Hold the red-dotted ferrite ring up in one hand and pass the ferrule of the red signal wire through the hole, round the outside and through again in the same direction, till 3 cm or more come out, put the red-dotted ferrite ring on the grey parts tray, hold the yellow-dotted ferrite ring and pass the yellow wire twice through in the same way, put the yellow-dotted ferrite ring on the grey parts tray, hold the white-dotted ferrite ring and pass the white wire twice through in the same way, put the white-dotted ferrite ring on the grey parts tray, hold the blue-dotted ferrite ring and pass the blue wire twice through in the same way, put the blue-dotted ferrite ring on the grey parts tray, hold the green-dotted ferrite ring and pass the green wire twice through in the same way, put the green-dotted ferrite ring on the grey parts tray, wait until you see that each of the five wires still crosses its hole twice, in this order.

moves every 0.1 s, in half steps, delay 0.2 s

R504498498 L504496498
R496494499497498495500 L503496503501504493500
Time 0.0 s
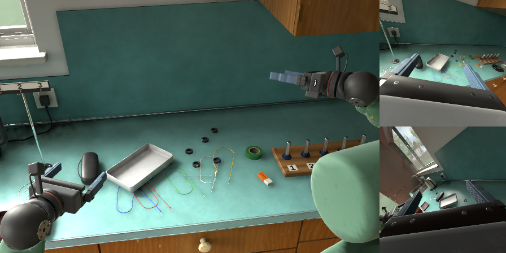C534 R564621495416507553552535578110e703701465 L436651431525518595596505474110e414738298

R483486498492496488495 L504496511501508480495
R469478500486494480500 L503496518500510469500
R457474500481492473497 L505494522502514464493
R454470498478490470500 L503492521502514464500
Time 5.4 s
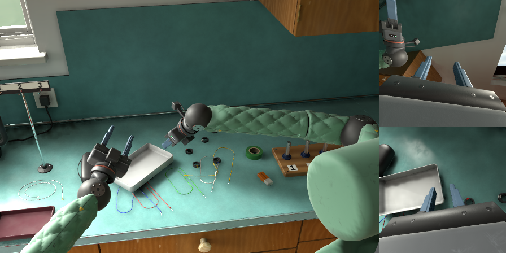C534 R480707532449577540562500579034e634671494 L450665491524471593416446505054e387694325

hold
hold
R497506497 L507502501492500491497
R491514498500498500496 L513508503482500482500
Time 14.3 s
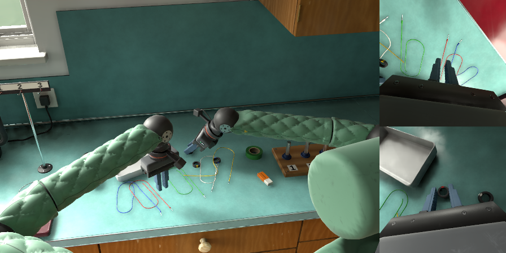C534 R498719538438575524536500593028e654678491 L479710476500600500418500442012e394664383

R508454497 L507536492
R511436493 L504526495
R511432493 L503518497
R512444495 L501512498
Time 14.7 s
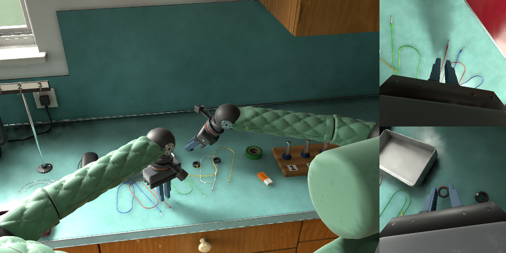C534 R499714538438575524536500593028e655676491 L480719474500600500418500442012e394667382

R508466497 L503508500
R504482498
hold
hold
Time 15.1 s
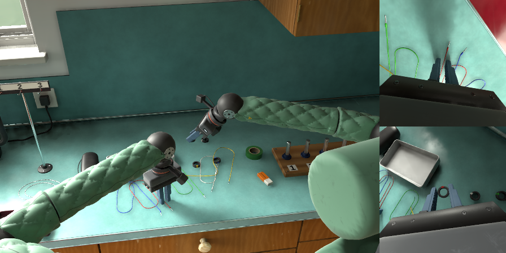C534 R501705537438575524536500593028e657671491 L480722474500600500418500442012e394668382

hold
L499498507
L496496517500500500500
L488496526
L482496530500498500500
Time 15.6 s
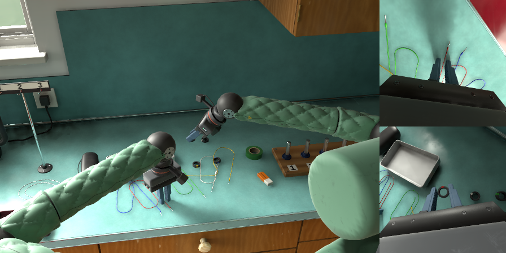C534 R500704537438575524536500593028e657671491 L480722475500600500418500442012e394668382

L482498524500496500500
R502496494499500502500 L485502521
R504498480491494498500 L494500510
R506504463481490494500 L498500506502500501488
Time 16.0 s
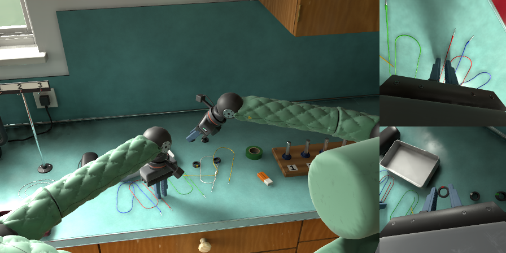C534 R500704538438575524536500593028e657671491 L477722481500600499419500441012e395669384

R505506449472486489500e479502503
R504510440466482487500e473504503 L500500500
R505508436466480487500
R506508434466482487500 L501498498500498500500
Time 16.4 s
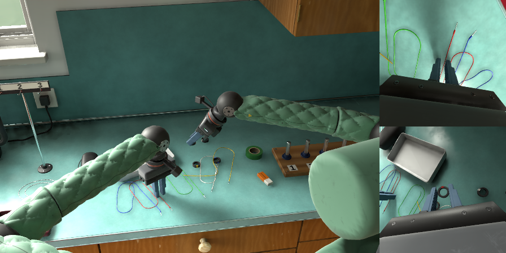C534 R501705531440579512531510595028e656671492 L476722482500600499419500441012e395669384

R506506434466482487500 L503484500505496497500
R506506434465480486500 L504468501511492493500
R508504436466480487500 L507456504518488489500
R508502436465482488500 L512454508521484484500e490494478
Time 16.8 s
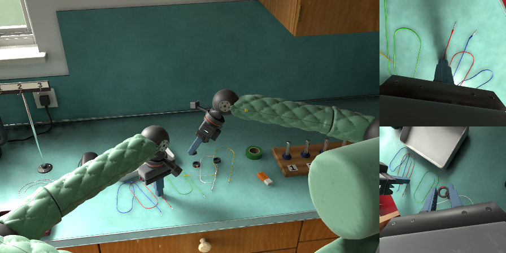C534 R501707518447584485521530593028e652672492 L476721482501600501420501440000e395669384

R509504434465482488500 L516462512527480481500e488500471
R509506437466482487500 L518470516527478481500e489512472
R508504438466482487500 L520478517528480479500
R508504438466482487500 L516476519528480479500
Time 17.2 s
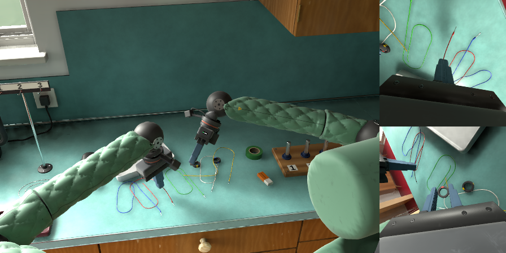C534 R502709505458581458512551585028e647676492 L477713484510598516428518433000e392667378

R508502438466482487500 L517476517528480479500
R508502438466482487500 L518474516528480479500
R510500440466480487500 L517476514527480481500
R510500440466482487500 L514478512523482483500
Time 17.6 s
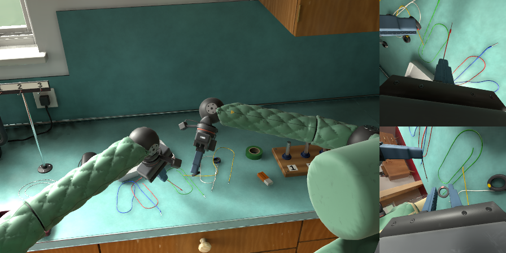C534 R504710493472571436508569572028e640681492 L480709488520591537443541429000e390670371

R507500446469484490500 L511484509516488487500
R507500456474486491500 L508488507512492492500
R505498473 L507492504508496497500
R505496488494496498500 L506496500504498498500
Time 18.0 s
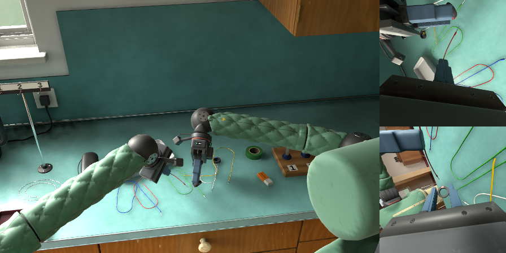C534 R505711481487556418506583556028e634687491 L483705491525581553457558431000e388673366

L504496498
hold
hold
R501498498
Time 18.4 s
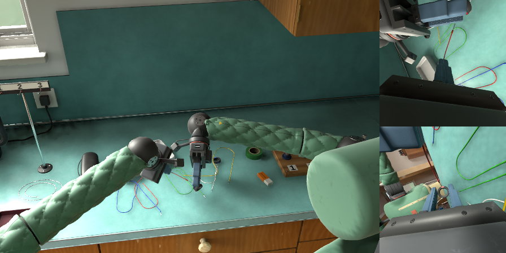C534 R505711478492550414506586550028e632689490 L483704491526579556460562432000e388674365

hold
hold
hold
hold
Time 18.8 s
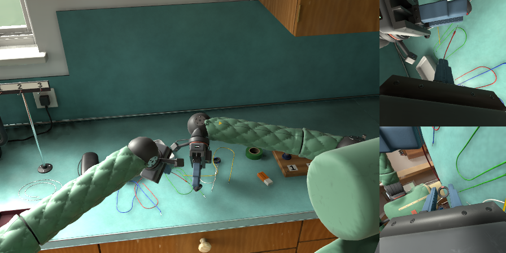C534 R505711478492550414506586550028e632689490 L483704491526579556460562432000e388674365

hold
R492498503
R479498509
R472496511
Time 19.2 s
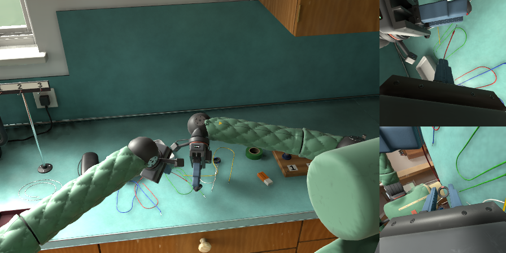C534 R505711478492550414506586550028e632689490 L483704491526579556460562432000e388674365

R475492510
R477488512
R478486513502502501500
R474482515502502504500
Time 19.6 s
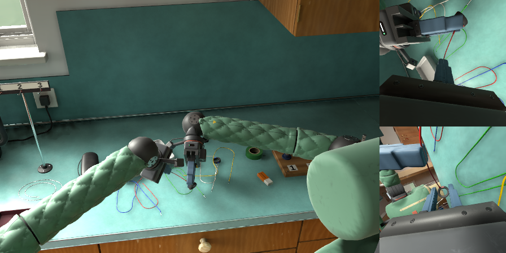C534 R500711480492550414506586550028e626688490 L483704491526579556460562432000e388674365

R473480516503502508500
R469480518505504512500
R467480520507506516500
R472480518508506518500e477492499
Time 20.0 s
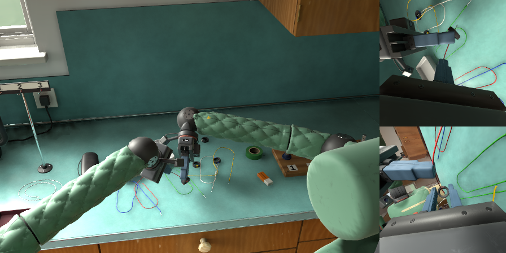C534 R495708484490551415505586551028e621686490 L483704491526579556460562432000e388674365

R477482515508506515500 L503496497500500500510
R486488507
hold
L503498500
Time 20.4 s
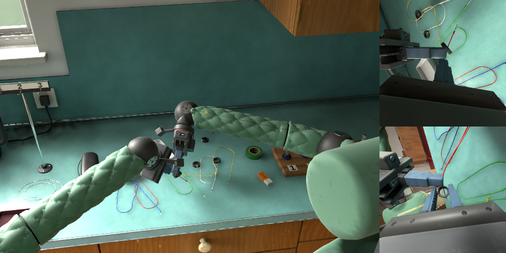C534 R489705487482553418498584555028e618684490 L483704491526579556460562432000e388673365

L501496498
L498488493
L495476485
L490462475
